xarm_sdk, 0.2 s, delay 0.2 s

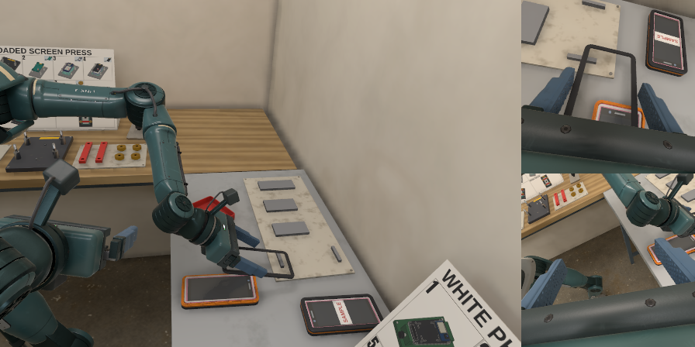R 434 -72 283, -15 86 -48, 99 13 -8, 110. L 646 159 68, 76 26 -60, 33 -95 0, 81. Camera 703 -433 625, -9 86 -51, 98 16 8
right.set_servo_cartesian([433.6, -72.2, 282.8, -170.9, -61.0, 89.6])
right.set_gripper_position(850)
left.set_servo_cartesian([645.9, 159.4, 67.9, -179.6, -53.5, 18.7])
left.set_gripper_position(622)

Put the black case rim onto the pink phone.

right.set_servo_cartesian([433.7, -72.0, 282.9, -170.9, -61.0, 89.6])
left.set_servo_cartesian([580.9, 107.4, 46.9, -179.7, -53.6, 17.5])
left.set_gripper_position(548)
